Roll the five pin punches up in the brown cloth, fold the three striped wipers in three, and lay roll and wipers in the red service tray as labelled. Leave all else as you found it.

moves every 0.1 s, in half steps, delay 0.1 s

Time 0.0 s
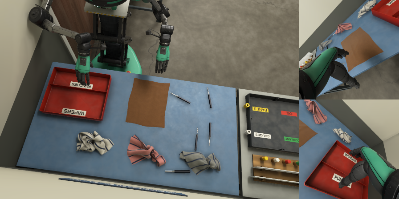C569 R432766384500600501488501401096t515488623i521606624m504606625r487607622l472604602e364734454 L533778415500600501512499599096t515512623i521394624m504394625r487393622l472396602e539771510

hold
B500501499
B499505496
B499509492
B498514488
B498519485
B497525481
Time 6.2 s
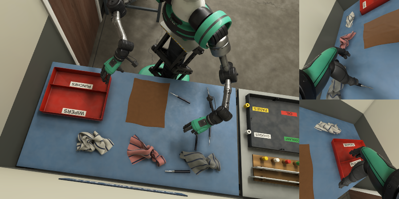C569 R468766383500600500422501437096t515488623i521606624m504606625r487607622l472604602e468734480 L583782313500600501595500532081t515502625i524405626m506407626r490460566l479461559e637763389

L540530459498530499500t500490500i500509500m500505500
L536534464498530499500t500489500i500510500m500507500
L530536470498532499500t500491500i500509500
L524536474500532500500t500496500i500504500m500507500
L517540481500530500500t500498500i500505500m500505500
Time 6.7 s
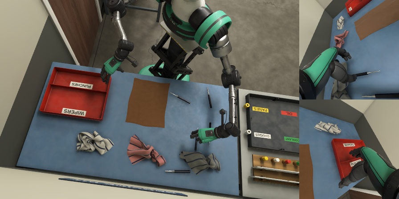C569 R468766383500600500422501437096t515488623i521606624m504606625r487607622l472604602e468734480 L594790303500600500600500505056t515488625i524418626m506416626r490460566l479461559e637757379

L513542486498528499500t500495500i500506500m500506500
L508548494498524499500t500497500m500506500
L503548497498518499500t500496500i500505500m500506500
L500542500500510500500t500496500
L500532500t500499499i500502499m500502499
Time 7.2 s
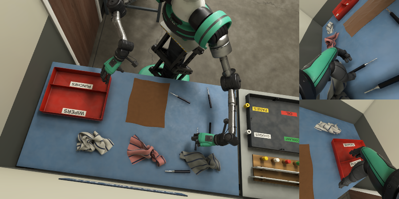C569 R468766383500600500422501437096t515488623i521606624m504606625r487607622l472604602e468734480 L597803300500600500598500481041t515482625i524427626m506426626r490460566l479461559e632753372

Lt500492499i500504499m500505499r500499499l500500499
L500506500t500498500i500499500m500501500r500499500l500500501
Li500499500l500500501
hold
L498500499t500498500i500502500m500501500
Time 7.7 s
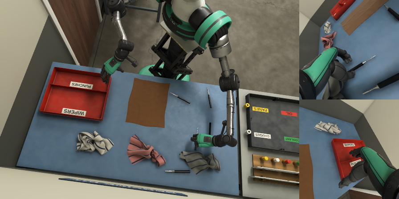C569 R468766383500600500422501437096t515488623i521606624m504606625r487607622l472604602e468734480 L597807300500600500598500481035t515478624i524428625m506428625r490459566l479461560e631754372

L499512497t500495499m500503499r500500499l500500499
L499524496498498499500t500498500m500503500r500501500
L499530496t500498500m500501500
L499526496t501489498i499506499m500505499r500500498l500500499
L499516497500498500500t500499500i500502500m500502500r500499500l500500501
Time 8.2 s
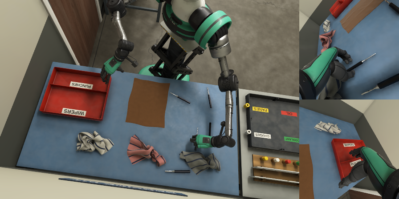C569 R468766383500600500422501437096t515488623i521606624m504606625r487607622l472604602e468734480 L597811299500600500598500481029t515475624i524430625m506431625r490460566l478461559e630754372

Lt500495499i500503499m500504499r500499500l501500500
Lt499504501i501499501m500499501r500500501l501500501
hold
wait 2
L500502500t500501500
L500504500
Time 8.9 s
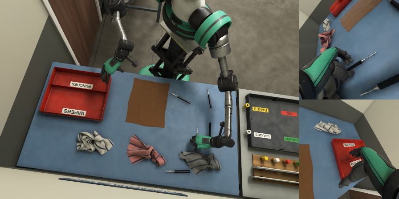C569 R468766383500600500422501437096t515488623i521606624m504606625r487607622l472604602e468734480 L597813299500600500598500482026t515473624i524432626m506433625r490460566l479461560e629754372

L500506500
L500506500
L500506500
L500506500
L500506500
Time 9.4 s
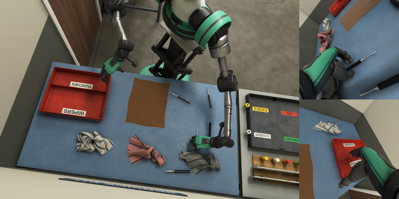C569 R468766383500600500422501437096t515488623i521606624m504606625r487607622l472604602e468734480 L597814299500600500598500482026t515473624i524432626m506433625r490460566l479461560e629755372

L500506500
L500506500499502502500
L500500500500500500500
hold
L500500500
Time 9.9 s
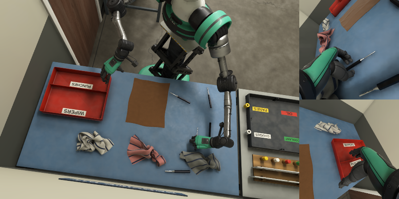C569 R468766383500600500422501437096t515488623i521606624m504606625r487607622l472604602e468734480 L596815299500600500598500482026t515474624i524433626m506433625r490460566l479461560e628755371

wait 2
Li499500499
Lt500498501i499504500m500503500
Lt500496500i500505500m500505500
Lt500495500i500505500m500505500
Lt500494500i500506500m500506500
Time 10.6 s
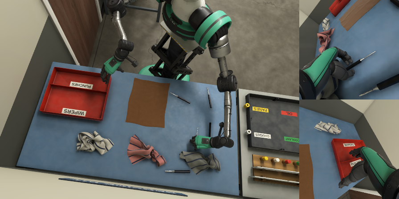C569 R468766383500600500422501437096t515488623i521606624m504606625r487607622l472604602e468734480 L597815299500600500598500482019t515471624i524437626m506437626r490460566l479461560e628755371

Li500505500m500506500
Lt500495500i500506500m500506500
Lt500494500i500506500m500506500
Lt500496500i500506500m500501500
Lt500495498i500502499m500502498
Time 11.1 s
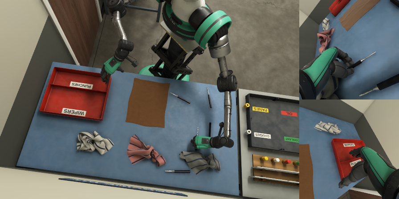C569 R468766383500600500422501437096t515488623i521606624m504606625r487607622l472604602e468734480 L596815299500600500598500482008t515467625i524444626m507444626r490460566l479461560e628755371

Lt501490497i499503498m500504498r500500498l500500498
Lr500500497
Lt501490497i499505498m499505498r500500497l500500497
Lm499505498r500500498
hold
hold
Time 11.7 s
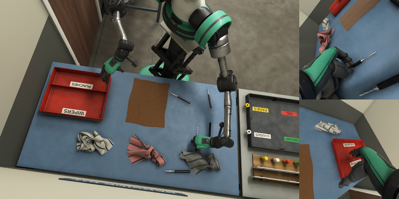C569 R468766383500600500422501437096t515488623i521606624m504606625r487607622l472604602e468734480 L596815299500600500598500482006t515466625i524445625m506445625r490460562l479461556e628755371

L500496500
L500490500m500504499r500499499l500499499
L500482500
L499474502
L499470504m500502499
L496468505t500496499i499502500m500502499r500500499
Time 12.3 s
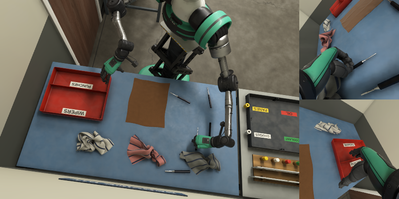C569 R468766383500600500422501437096t515488623i521606624m504606625r487607622l472604602e468734480 L596810299500600500598500482000t516459623i523448624m506449625r490459562l478460556e630754372

L495470509t499504502i500499501m500501501r500501505l500501504
L495480507t499501502i501502501
Lt500499501
Lt500497500i500501500
Lt501494498i499503499m500503498r500500499
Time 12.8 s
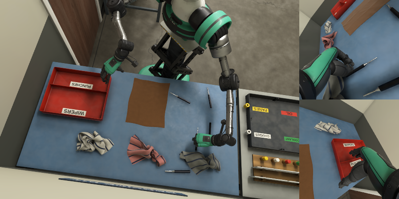C569 R468766383500600500422501437096t515488623i521606624m504606625r487607622l472604602e468734480 L595806300500600500598500482000t515459624i524449626m506449626r490460566l478461559e631754373

Lt500498499i500498500
Lt499513502i500483503m499510488
Lt499530503i497463503m498513471
Lt498543500i493456499m501507458r500500501
Lt501540497i494467496m501498467
Lt501526496i494480495
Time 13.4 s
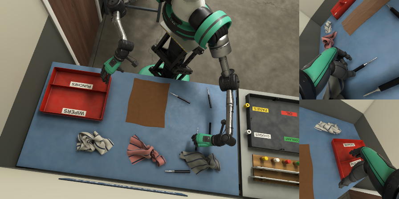C569 R468766383500600500422501437096t515488623i521606624m504606625r487607622l472604602e468734480 L595806300500600500598500482033t514486627i521414629m506463594r490460566l478461559e631754373

hold
Lm500498497
Lt500499500i499501500m500498497
L504508495t500493501i500506501
L506520489t500488501i500511501
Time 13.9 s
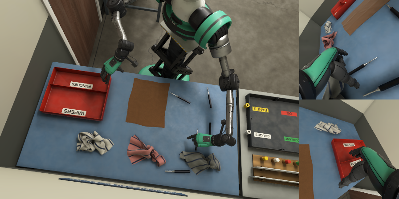C569 R468766383500600500422501437096t515488623i521606624m504606625r487607622l472604602e468734480 L595806300500600500598500482071t515512623i515395624m506457575r490460566l478461559e631754373

L506520489t500487500i500514499
Lt500488495i500514492
Lt500488487i500514484
Lt501489484i501511485
Lt501491487i501510491
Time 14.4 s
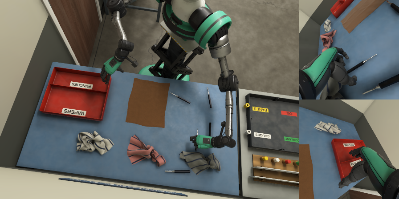C569 R468766383500600500422501437096t515488623i521606624m504606625r487607622l472604602e468734480 L596809298500600500598500482036t516489616i515420613m506456575r490460566l478461559e630754372

Lt501489494i502510498
Lt501490498i501508500
Lt501490499
Lt500499500
Lt499506500
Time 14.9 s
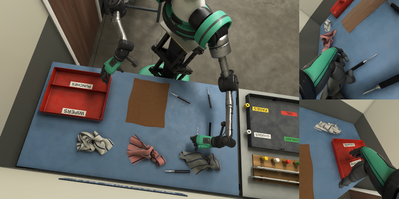C569 R468766383500600500422501437096t515488623i521606624m504606625r487607622l472604602e468734480 L596809298500600500598500482016t517475607i517432608m506456575r490460566l478461559e630754372

Lt500502500i500502500
Lt500497500
Li500502500
Lt500495500
Lt500498499i501504499m500500499r500500499
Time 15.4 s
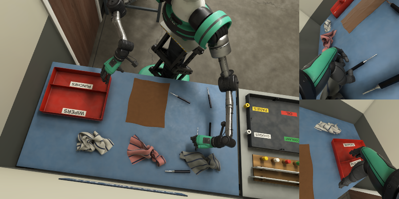C569 R468766383500600500422501437096t515488623i521606624m504606625r487607622l472604602e468734480 L596809299500600500598500482014t517474607i517434608m506456575r490460566l478461559e630754372

Lt500501500i500501500
Lt500501500i500499500m499500500r499500500
L501502498t501499500m500500501
L501504498i500499500r500500501
L501510496500502500500t500499500
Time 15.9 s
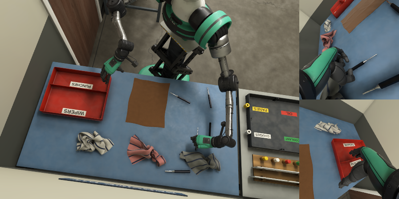C569 R468766383500600500422501437096t515488623i521606624m504606625r487607622l472604602e468734480 L597810298500600500598500482013t517473606i518434608m506456574r490460566l478461560e630754371

L501518496
L501522496
L501524498
L500524500
L500524500
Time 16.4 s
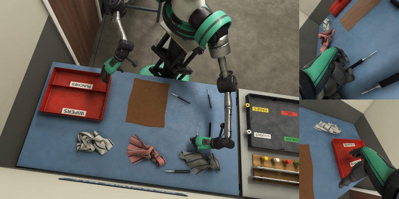C569 R468766383500600500422501437096t515488623i521606624m504606625r487607622l472604602e468734480 L597814298500600500598500481012t517472606i518434608m506456575r490460566l478461560e627754370

L500518500
L500512500
L500506500
L500502500
hold
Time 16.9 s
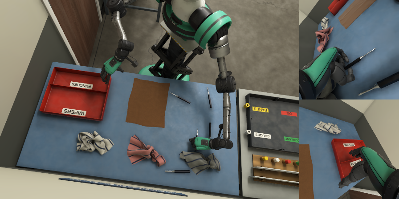C569 R468766383500600500422501437096t515488623i521606624m504606625r487607622l472604602e468734480 L597818297500600500598500481012t517472606i518434608m506456575r490460566l478461560e626754369

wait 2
L500500500
L500502500
hold
L500502500
L500502500
L499502502
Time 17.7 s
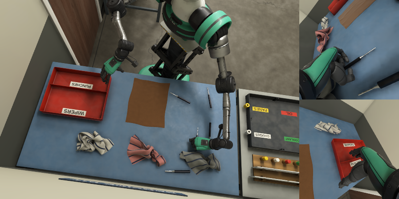C569 R468766383500600500422501437096t515488623i521606624m504606625r487607622l472604602e468734480 L597819297500600500598500481012t517472606i518434608m506456575r490460566l478461560e625754369

L499502502
L500502500
L500502500
L500502500
L500502500
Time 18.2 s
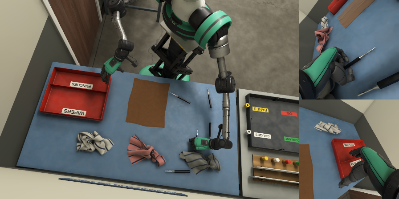C569 R468766383500600500422501437096t515488623i521606624m504606625r487607622l472604602e468734480 L597820297500600500598500481012t517472606i518434608m506456575r490460566l478461560e625754369

L500502500
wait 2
Lt500496500i500504500
Lt500495500
Li500505500
L500502500i500504500
Lt500498500i500504501
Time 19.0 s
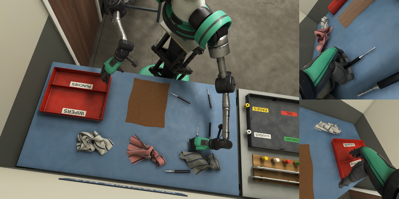C569 R468766383500600500422501437096t515488623i521606624m504606625r487607622l472604602e468734480 L597820297500600500598500481005t517468606i518439607m506456575r490460566l478461560e625754369

Li500504501
Lt500497500i500504500
Lt500500499i500501499m500500499r500500499
Lt501498498i501502498m500500497r500500497l501500498
L502502501
Lt500497499i500503499m500500497r500500497l501500497
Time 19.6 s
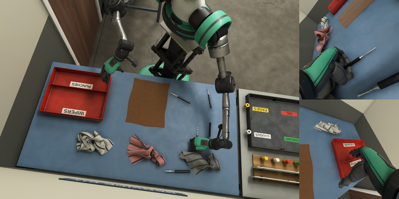C569 R468766383500600500422501437096t515488623i521606624m504606625r487607622l472604602e468734480 L597820297500600500598500481002t517466606i519442607m506456573r490460565l478461559e625754369

Lm500500497r500500497
Lm500500497r500500497l500500498
L500502500i501503499m500500497r500500497l500500498
Lt501497499m500500497l500499498
hold
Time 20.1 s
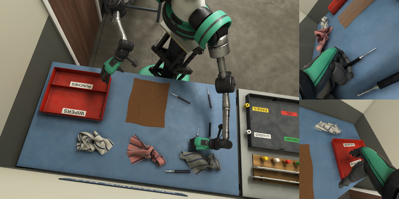C569 R468766383500600500422501437096t515488623i521606624m504606625r487607622l472604602e468734480 L597820298500600500598500481002t517466606i519442607m507456568r490460561l479461555e625754369

Lm500500497r500499498l500499498
hold
hold
L502494501m500499499r499499499
L502486501
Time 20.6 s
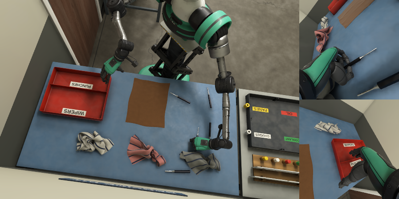C569 R468766383500600500422501437096t515488623i521606624m504606625r487607622l472604602e468734480 L597820297500600500598500481002t518466606i519443607m507456565r490459558l478459553e625754369

L500480500
L500478500t500497499i500503499r500499500
L500478500
L500478500i500504499
L500478500
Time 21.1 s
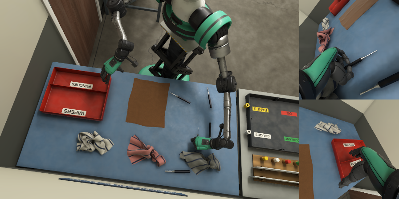C569 R468766383500600500422501437096t515488623i521606624m504606625r487607622l472604602e468734480 L597816298500600500598500481001t518465606i519443607m507455564r490458558l478459553e627754370

L500480500t500496498
Li501504498
hold
L502498501502500501500
L500498500
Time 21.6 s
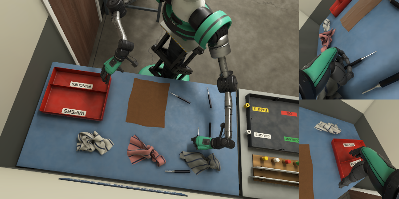C569 R468766383500600500422501437096t515488623i521606624m504606625r487607622l472604602e468734480 L597812297500600500598500481001t518465606i519443608m507455564r490458558l478459553e628753370

hold
L499498502
L495498509500498500500
L490498518500494500500
L479496531500488500500
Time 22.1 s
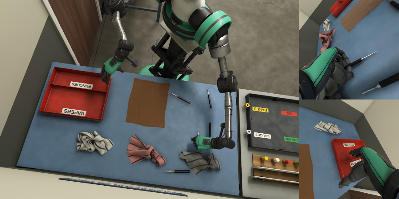C569 R468766383500600500422501437096t515488623i521606624m504606625r487607622l472604602e468734480 L596812298500600501598500482001t518465606i519443608m507455564r490458558l478459553e629755372

L470494543500482500500
L468494550500478500500
L466494554500478500500
L463494553500478500500
L461494552500478500500
